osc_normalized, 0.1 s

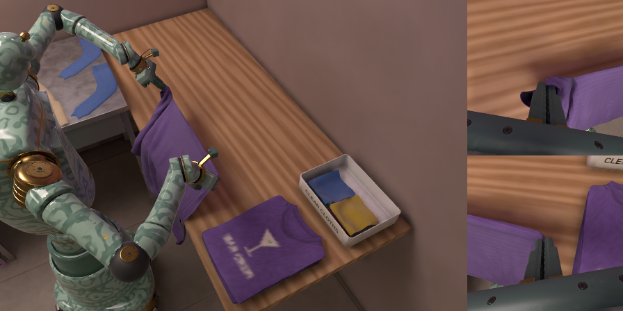R 518 -267 992, 53 24 -81, 41 -91 0, 2. L 530 233 1009, 51 -25 -82, -44 -90 0, 2. Base. Camera 268 -966 1984, 27 58 -77, 89 -46 -3

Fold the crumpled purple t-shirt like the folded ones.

[0.000, 0.000, 0.000, 0.000, 0.000, 0.000, 0.97, 0.000, 0.002, 0.001, 0.000, 0.000, 0.000, 1.00, 0.072, -0.012, 0.000]
